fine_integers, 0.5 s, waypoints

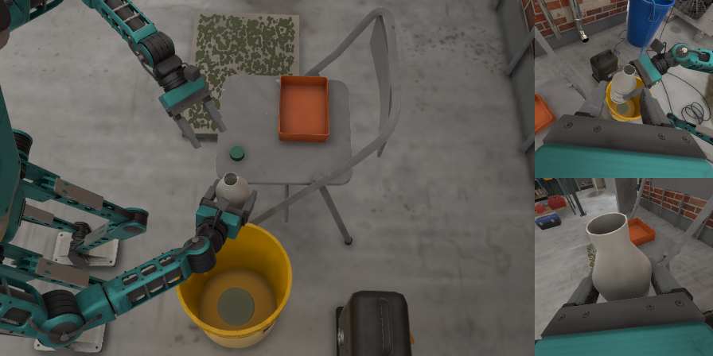R 529 86 631, 29 88 -38, 95 -29 4, 80. L 472 157 769, 53 -63 -58, -77 -64 0, 58. Camera 599 -463 1807, 0 45 -89, 100 3 2
52925,8634,63072,-17406,-13171,-12024,8024,47171,15699,76886,22552,-10481,11701,5776

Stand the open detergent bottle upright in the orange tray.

52269,10886,63523,-16960,-13268,-11373,7039,47157,15703,76897,22547,-10483,11704,5776
